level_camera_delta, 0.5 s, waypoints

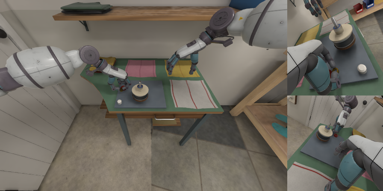R 208 340 490, 0 100 -1, -100 0 9, 96, tips 21 -1 153, 34 116 155, 9 116 155. L -137 453 459, 1 100 -5, -97 -1 -26, 4, tips 24 -40 134, 27 -73 135, 9 -55 83. Base. Head 0 48. Camera 1236, 0 74 67, 100 0 0

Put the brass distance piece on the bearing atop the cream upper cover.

R500500500500500500501t500500500i500500500m500501500 L500459500500500500496t500498499i500502499m500500502 B500500500 E499500
